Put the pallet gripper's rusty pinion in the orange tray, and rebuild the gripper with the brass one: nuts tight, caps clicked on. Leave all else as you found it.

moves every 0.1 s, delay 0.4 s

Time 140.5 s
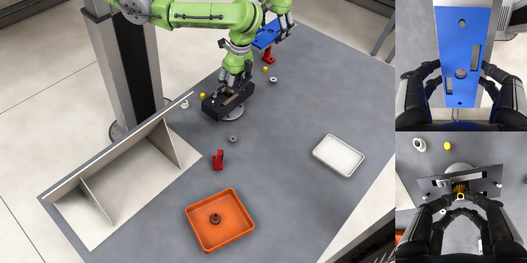C553 R532676428500600500580500560008t518488646i518511646m482506646r482496645e460620457 L566661480500600500430500571069t518542646i518457646m482457646r482542646e509622527

R499504500
R498504500
R498504500
R498505501
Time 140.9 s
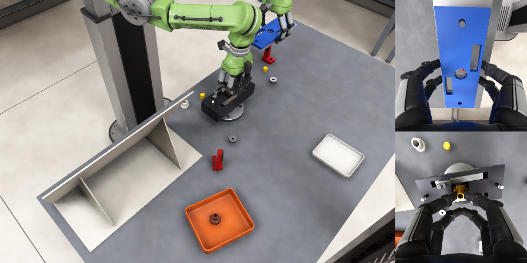C553 R532678428500600500580500560008t518488646i518511646m482506646r482496645e460620458 L566661480500600500430500571069t518542646i518457646m482457646r482542646e509622527

R499504501
R499504501
R498505500
R498505500
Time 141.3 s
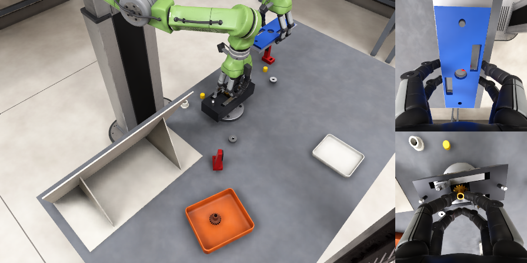C553 R532680428500600500580500560008t518488646i518511646m482506646r482496645e460621457 L566661480500600500430500571069t518542646i518457646m482457646r482542646e509622527

R499503500
hold
hold
Rt500513494i500483493m500483491r500517491
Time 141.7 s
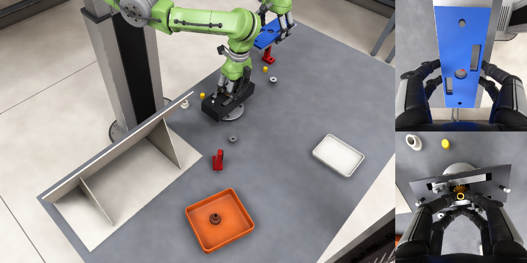C553 R532683428500600500580500560007t518488646i518511646m482506646r482496645e460622458 L566661480500600500430500571069t518542646i518457646m482457646r482542646e509622527

Rt500504499i500495499m500495498r500505498
Rt500499500i500501500m500501500r500499500
Rt500499500m500501500r500499500
Rt500498500i500501500m500501500r500498500
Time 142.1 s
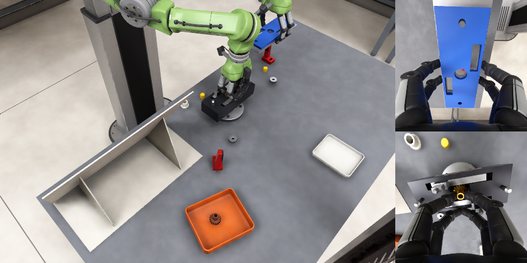C553 R532683428500600500580500560008t518488646i518511646m482506645r482496645e460622458 L566661480500600500430500571069t518542646i518457646m482457646r482542646e509622527

R498499500t500498500i500502500m500502500r500498500
R498491500t500494499i500506499m500508500r500492500
R498481500t500490500i500511500m500514501r500484501
R499473500t500493501i500509501m500513501r500485501
R498470501t500497501i500505501
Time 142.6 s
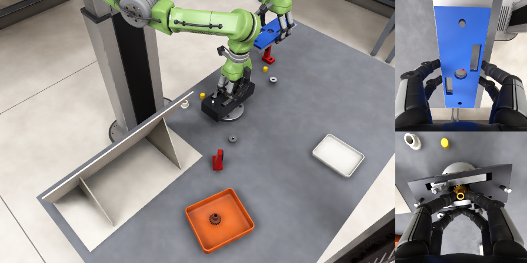C553 R532683428500600500580500560013t518485646i518513646m482508646r482494646e460622458 L566661480500600500430500571069t518542646i518457646m482457646r482542646e509622527

R494475501m500504500
R487483502
R476491502
R466497504
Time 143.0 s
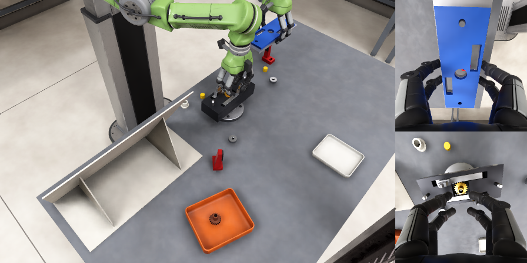C553 R532675428500600500580500560031t518476647i518523647m482521647r482479647e460620458 L566661480500600500430500571069t518542646i518457646m482457646r482542646e509622527

R456501505e464505511
R450505505
R450514505
R455524505
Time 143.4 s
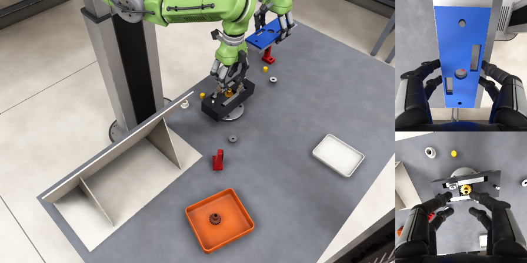C553 R525669429500600500580500560031t518476647i518523647m482523647r482477647e456619459 L566661480500600500430500571069t518542646i518457646m482457646r482542646e509622527

R464534504
R473540503
R482537502
R488530501
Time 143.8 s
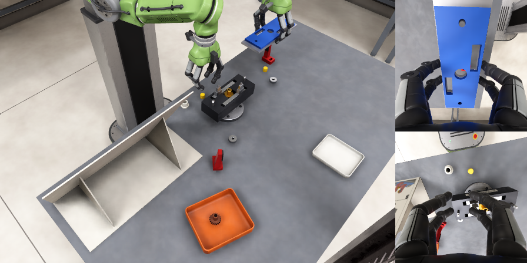C553 R505673431501600500580499560031t518476647i518523647m482524647r482477647e439623465 L566661480500600500430500571069t518542646i518457646m482457646r482542646e509622527

R492521501
R494513502
R496506501
hold
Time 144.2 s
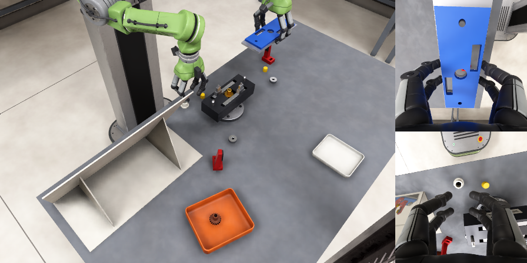C553 R495688432500600500580500560031t518476647i518523647m482524647r482477647e428630469 L566661480500600500430500571069t518542646i518457646m482457646r482542646e510622527

hold
hold
hold
hold
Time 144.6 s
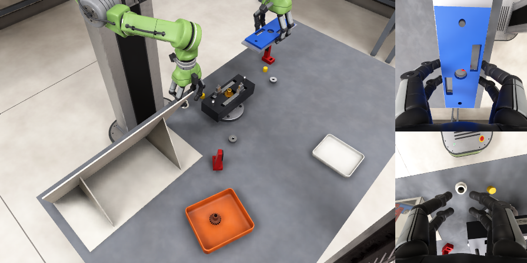C553 R494694433500600500580500560031t518476647i518523647m482524647r482477647e426632470 L566661480500600500430500571069t518542646i518457646m482457646r482542646e510622527

hold
L498500501
hold
L499499501
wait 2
R499506501
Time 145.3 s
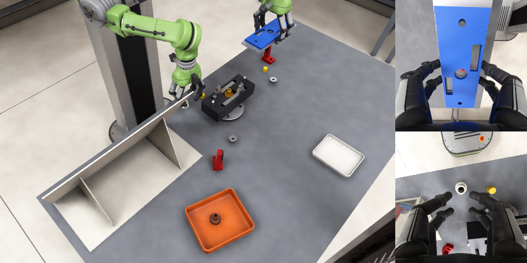C553 R494693433500600500580500560031t518476647i518523647m482524647r482477647e426632470 L566662480500600500430500571069t518542646i518457646m482457646r482542646e509622527

R499513501
R499517501
R499516500
R499512500
R499508500
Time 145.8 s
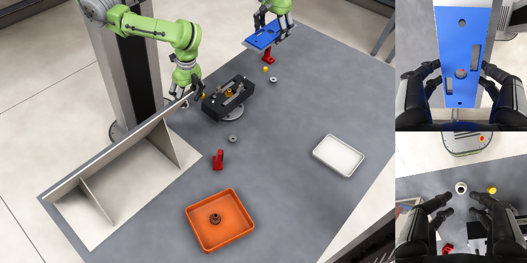C553 R494694433500600500580500560031t518476647i518523647m482524647r482477647e426632470 L566662480500600500430500571069t518542646i518457646m482457646r482542646e509622527

R499504501
hold
hold
hold
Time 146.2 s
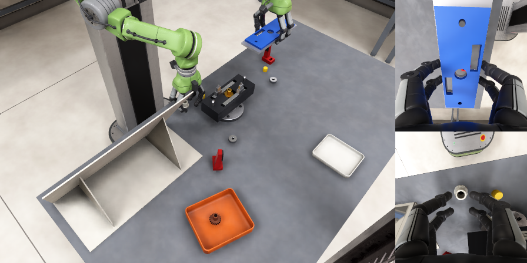C553 R494701433500600500580500560031t518476647i518523647m482524647r482477647e426634470 L566662480500600500430500571069t518542646i518457646m482457646r482542646e509622527

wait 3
Rt500506500i500495500m500495500r500505500
hold
Rt500506500i500495500m500495500r500505500
Rt500506500i500495500m500495500r500506500
Rt500506500i500495500m500495500r500505500
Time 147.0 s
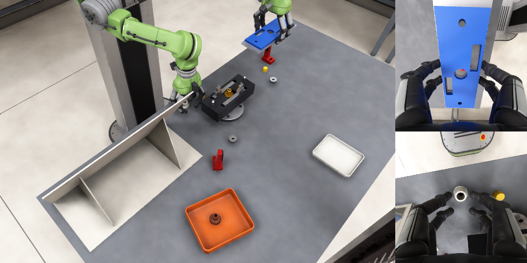C553 R494702433500600500580500560031t518476647i518523647m482523647r482477647e426634470 L566662480500600500430500571069t518542646i518457646m482457646r482542646e509622527

Rt500501500i500499500m500495500r500506500
Rt500500499m500495500r500506500 Lt500461490i499555478m499556478r499447476
Rm500495500r500506500 Li499555478m499556478r499447476
Rm500495500r500506500 Li499556478m499556478r499447476
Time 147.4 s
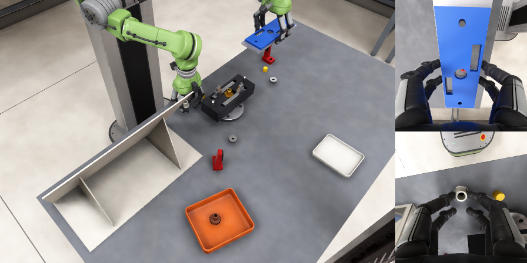C553 R494702433500600500580500560018t518484647i518518647m482517647r482484647e426634470 L566662480500600500430500571069t518542646i518457646m482457646r482542646e509622527

Rm500495500r500506500 Li499556478m499556478r499447476
Rm500495500
Rt500502499i500497499m500498499r500502499 Li499556478m499556478r499447476
Rt500508497i500488496m500491495r500510495 Li499556478m499556478r499447476
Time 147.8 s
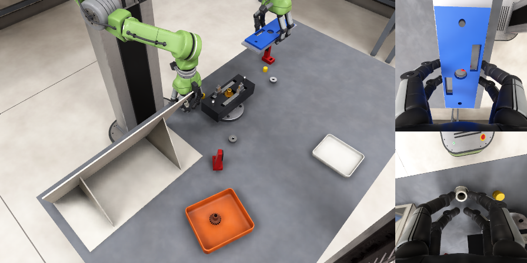C553 R494702433500600500580500560019t518484647i518518647m482511647r482490647e426634470 L566662480500600500430500571069t518542646i518457646m482457646r482542646e509622527

Rt500514495i500480492m500483491r500518490 Li499556478m499556478r499447476
Rt500517493i500476489m500479488r500522487 Li499556478m499556478r499447476
Li499556478m499556478r499447476
Ri500476489m500479489 Li499556478m499556478r499447476
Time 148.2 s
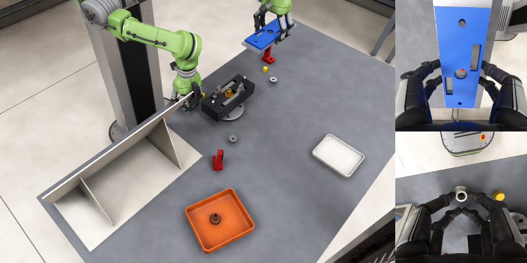C553 R494702433500600500580500560018t518484647i518518647m482508647r482494647e426634470 L566662480500600500430500571069t518542647i518457646m482457646r482542646e509622527

Li499556478m499556478r499447476
Li499556478m499556478r499447476
Li499556478m499556478r499447476
Li499556478m499556478r499447476
Li499556478m499556478r499447476
R499495500 Li499556478m499556478r499447476
R499488500 Li499556478m499556478r499447476
R500478500 Li499556478m499556478r499447476
R501468500 Li499556478m499556478r499447476
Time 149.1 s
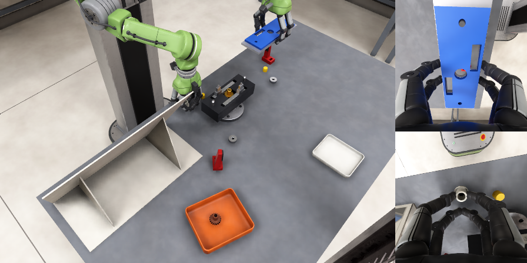C553 R494702433500600500580500560015t518486646i518516646m482506645r482496646e426634470 L566662480500600500430500571069t518542647i518457646m482457646r482542646e509622527

R502458499 Li499556478m499556478r499447476
R503450498 Li499556478m499556478r499447476
R506449498e511479494 Li499556478m499556478r499447476
R512453498e517477492 Li499556478m499556478r499447476
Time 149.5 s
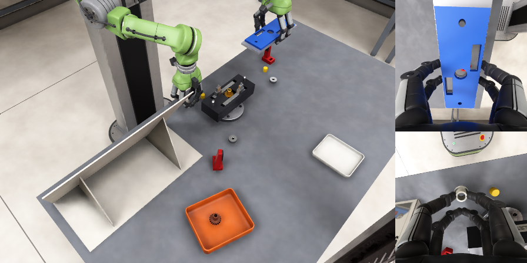C553 R494696432500600500580500560015t518486646i518516646m482506645r482496646e426633470 L566662480500600500430500571069t518542647i518457646m482457646r482542646e509622527

R523464498 Li499556478m499556478r499447476
R536478497 Li499556478m499556478r499447476
R546489497 Li499556478m499556478r499447476
R551495497 Li499556478m499556478r499447476
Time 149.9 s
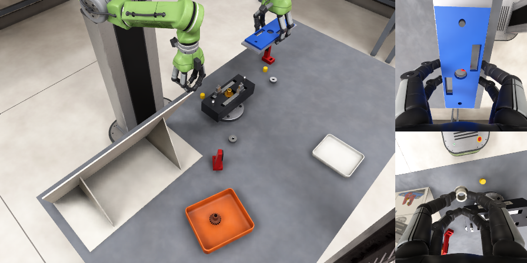C553 R496676432501600500580500560015t518486646i518516646m482506645r482496646e429627469 L566662480500600500430500571069t518542647i518457646m482457646r482542646e509622527

R549498497 Li499556478m499556478r499447476
R542499497 Li499556478m499556478r499447476
R532501498 Li499556478m499556478r499447476
R520506499 Li499556478m499556478r499447476
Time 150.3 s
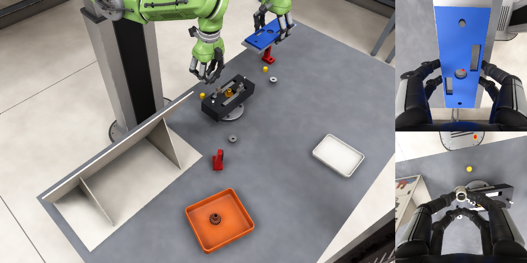C553 R513667430499600500580501560015t518486646i518516646m482506645r482496646e442621463 L566661480500600500430500571069t518542647i518457646m482457646r482542646e509623527

R509513500 Li499556478m499556478r499447476
R502519500 Li499556478m499556478r499447476
R499519500 Li499556478m499556478r499447476
R498514500 Li499556478m499556478r499447476
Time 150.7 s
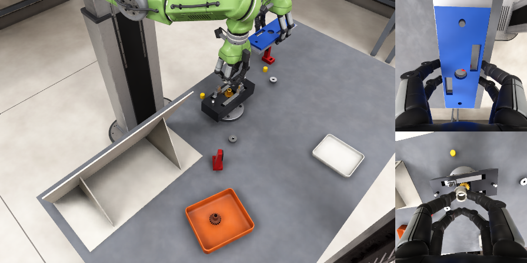C553 R530668428499600500580501560015t518486646i518516646m482506645r482496646e459617458 L566662480500600500430500571069t518542647i518457646m482457646r482542646e509623527

R499508500 Li499556478m499556478r499447476
Li499556478m499556478r499447476
R498500501 Li499556478m499556478r499447476
Li499556478m499556478r499447476
